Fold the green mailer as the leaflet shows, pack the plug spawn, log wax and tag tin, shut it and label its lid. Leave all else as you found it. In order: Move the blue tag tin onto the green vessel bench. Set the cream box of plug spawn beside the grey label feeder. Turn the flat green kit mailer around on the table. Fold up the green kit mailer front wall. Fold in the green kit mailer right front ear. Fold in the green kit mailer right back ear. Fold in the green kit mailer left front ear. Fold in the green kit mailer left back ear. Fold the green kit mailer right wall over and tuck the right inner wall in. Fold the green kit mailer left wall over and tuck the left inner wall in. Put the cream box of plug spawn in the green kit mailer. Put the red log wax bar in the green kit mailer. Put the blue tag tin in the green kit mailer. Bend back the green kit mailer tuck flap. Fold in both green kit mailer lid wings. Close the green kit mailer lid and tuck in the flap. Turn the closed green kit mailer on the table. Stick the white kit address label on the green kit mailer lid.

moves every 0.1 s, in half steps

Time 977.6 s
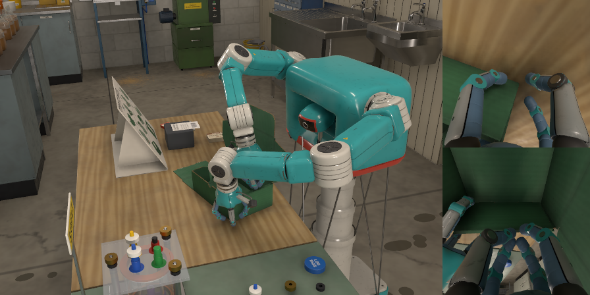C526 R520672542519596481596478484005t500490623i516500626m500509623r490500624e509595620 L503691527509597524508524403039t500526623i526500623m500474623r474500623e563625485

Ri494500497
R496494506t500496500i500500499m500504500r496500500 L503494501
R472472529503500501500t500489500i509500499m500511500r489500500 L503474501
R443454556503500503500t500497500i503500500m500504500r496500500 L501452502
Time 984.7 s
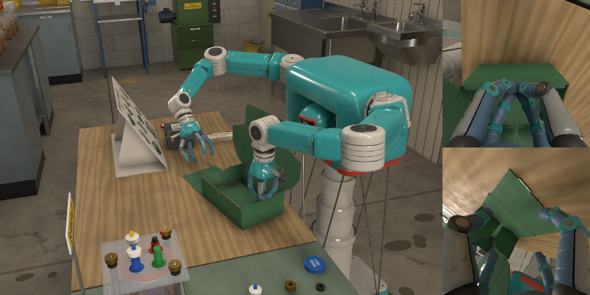C526 R475680608533577445585500552086t500450624i549500623m500549623r450500623e492614696 L526674527497600505476504403004t500508622i508500622m500490623r491500623e577610474

R501522497 L508516491508500504500t500502501
R501522497 L508516491508500504500i502500502
R501518497 L506516492508500504500t500503502
hold
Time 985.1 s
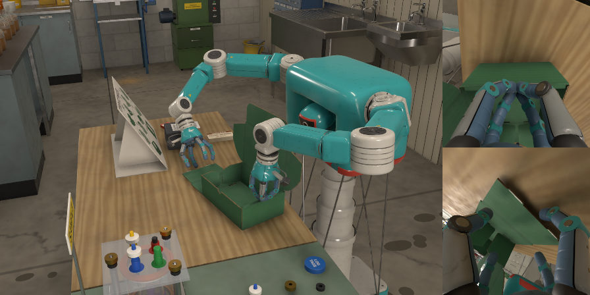C526 R475684607533577445585500552086t500450624i549500623m500549623r450500623e491617695 L526674526493599510476508403004t500508622i507500622m500490624r491500624e582611472

L504516494i503500502m500501499
R499498498 Lt500504502i504500503
hold
Lt500505502i505500503m500502499
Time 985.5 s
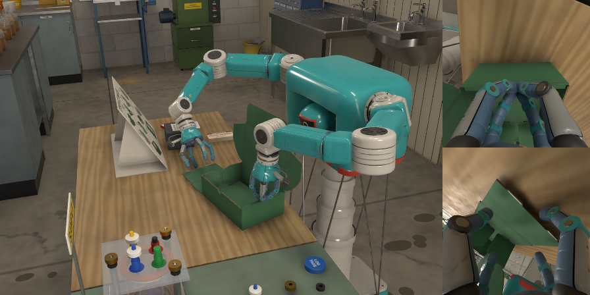C526 R475684607533577445585500552086t500450624i549500623m500549623r450500623e491617695 L526674526493599510476508403006t500510623i507500622m500490623r490500624e582611472

Lt500504503i506500504m500501500r501500499
R499498496 Lt500500501
Li507500504
R499498498
Li508500504
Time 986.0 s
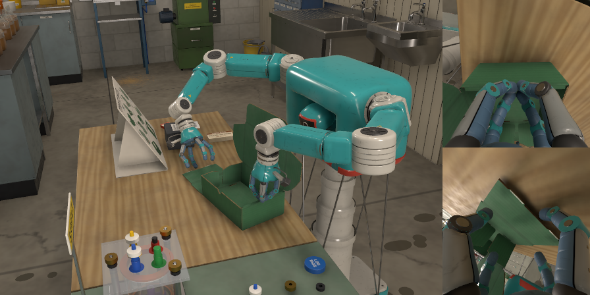C526 R475684607533577445585500552086t500450624i549500623m500549623r450500623e491617695 L526674526493599510476508403006t500510624i507500622m500490623r491500623e582611472

Li509500505
Lm500502500
L504516494502500499500i510500505
L508514491507500502500t500500499
L509514489510500503500i511500505m500502499
L508514491508500504500
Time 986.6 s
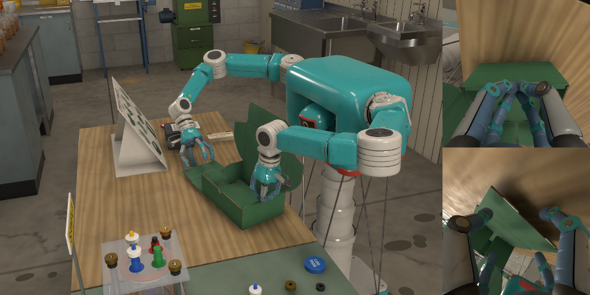C526 R475684607533577445585500552086t500450624i549500623m500549623r450500623e491617695 L527674525491599514476511404006t500510623i507500622m500490624r491500623e586611470

L506512494505500502500i512500505
Lt500499500
Li513500506
Li514500506
hold
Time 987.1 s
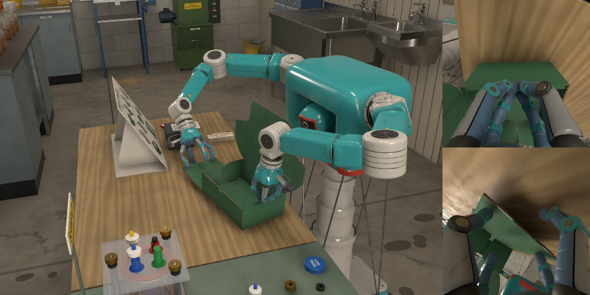C526 R475684607533577445585500552086t500450624i549500623m500550623r450500623e491617695 L527674525489598517475514404006t500510623i507500622m500490623r491500623e588612469

R505498490 L502512499497500499500i515500506m500503499r500500501
R512498479 L502514499497500497500
R516498473 L502514499i516500506
R516498473 L502514499497500497500
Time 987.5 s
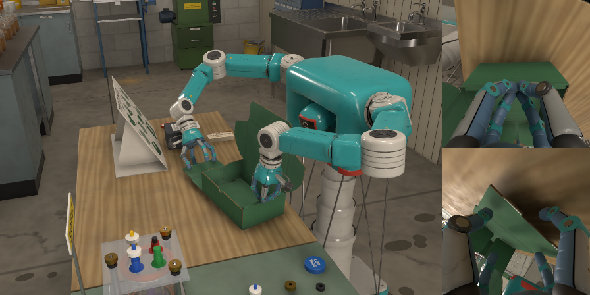C526 R477684603533577445585500552086t500450624i549500623m500550623r450500623e490617693 L527674525490598517475514404006t500510623i507500622m500491623r491500624e587612469

R517498475 L503516501i516500507r500500499
R517498475 L503516501497498497500i517500507
R511496483 L501516502492498494500e479498507
R505492490 L498516507487500492500i518500507
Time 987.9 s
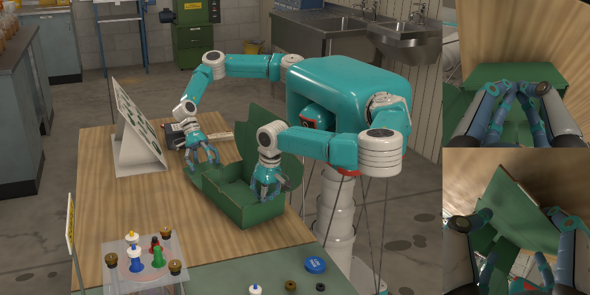C526 R480684599533577445585500552086t500450624i550500623m500550623r450500623e490616690 L527674525491599513476511404005t500510623i507500622m500491623r491500623e585611470

R502490495 L497516510486500490500
R502490495 L497516510486500490500m500502499
R502488495 L499516509486500490500i519500508
R502488495501500502500 L499516509486500490500
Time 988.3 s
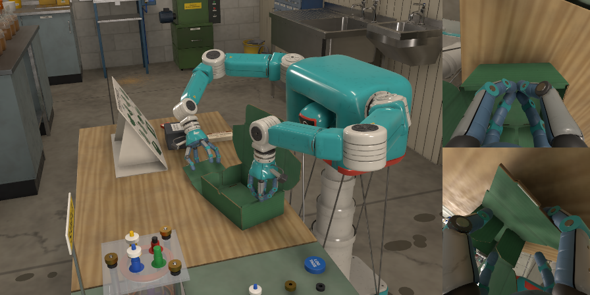C526 R480682598533577445585500552086t500450624i551500623m500550623r450500623e490615690 L525674527498600503476503403005t500510623i508500622m500491623r491500623e577610474

R502482495 L499516509i519500508
R502474495 Lm500500499
R504468494502500499500i498500500 L502518506500500500500i518500507m500499500r500500501
R506468492503500501500
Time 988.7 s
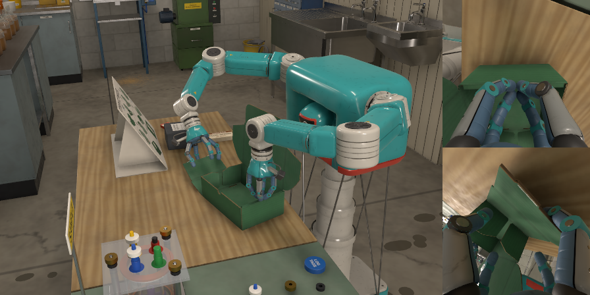C526 R481678597533577446586500552086t500450624i551500623m500550623r450500623e490612689 L525674527500600499476499403005t500509623i510500623m500491623r491500623e574609476

R507468489503500501500
R509466489i498500500
R511460483503500501500
R516454478
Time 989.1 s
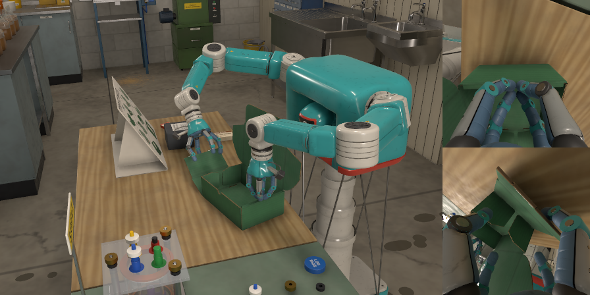C526 R483670594532579447586500552086t500450624i551500623m500550623r450500623e490607688 L525674527500600499476499403005t500509623i510500623m500491623r491500624e574609476

R519454470503500501500
R521458468503500501500i497500500
R524462464503500501500 Li516500506
R525464462503500501500
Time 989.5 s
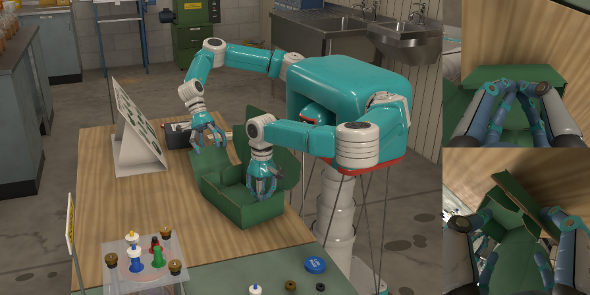C526 R487662587531580448586500552086t500450624i551500623m500550623r450500623e490601683 L525674527500600499476499403005t500509623i510500623m500491623r491500624e574609476

R526468459503500501500
R526474457503500501500
R527478455503500501500e504476456
R527482457503500501500i497500500
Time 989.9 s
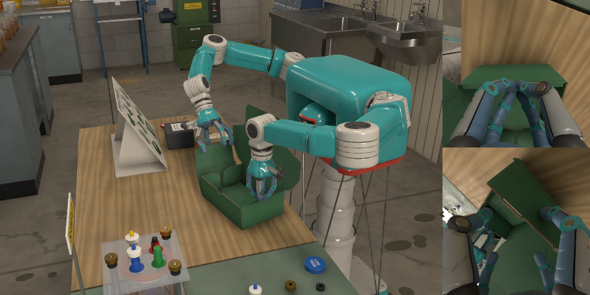C526 R493656578530581450586500552086t500450624i550500623m500550623r450500623e490596674 L525674527500600499476499403005t500509623i510500623m500491623r491500624e574609476

R518488473 Li515500506
R505494490i496500500
hold
hold
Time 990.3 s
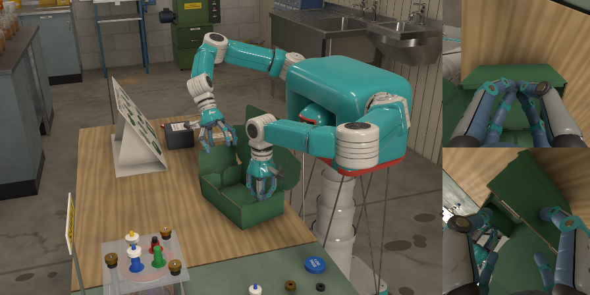C526 R495655574530582451586500552086t500450624i549500623m500550623r450500623e490595670 L525674527500600499476499403005t500509623i510500623m500491623r491500624e574609476

hold
hold
Li514500506
Ri498500501
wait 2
R487508524i499500500
R473516545
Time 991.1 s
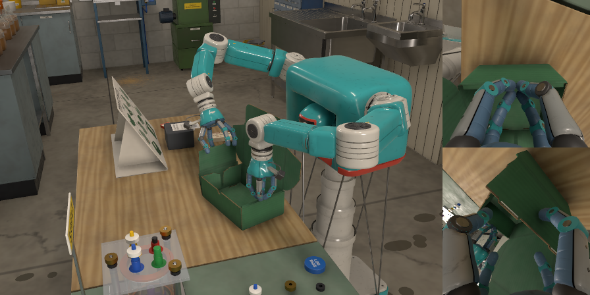C526 R494655576530582451586500552086t500450624i548500624m500550623r450500623e490595672 L525674527500600499476499403005t500509623i510500623m500491623r491500624e574609476

R468522553 Li514500506
R469522551
R469524551i500500499 Li513500506
R466522554503500501500
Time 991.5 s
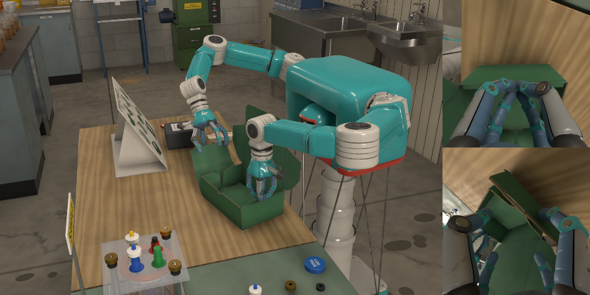C526 R487661587530582450586500552086t500450624i549500623m500550623r450500623e490599682 L525674527500600499476499403005t500509623i510500623m500491623r491500624e574609476

R455510571i501500500
R445500585501504497500
R448500581508522487500 L504518505
R460504567514540474500i499500500m500499500r501500500
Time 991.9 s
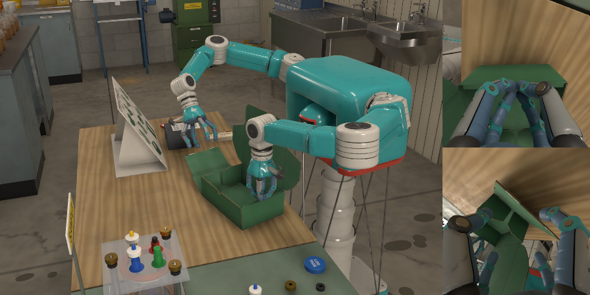C526 R477662604530582451589495546086t500450624i550500623m500550623r450500623e492602694 L525674527500600499476499403005t500509623i510500623m500491623r491500624e574609476

R470510548518552466500i500500499m500500501r500500499e510490522
R477518538519556464500i500500499m500500501
R477530531517556463500i501500500m500501500
R479548531512550460500m500500499
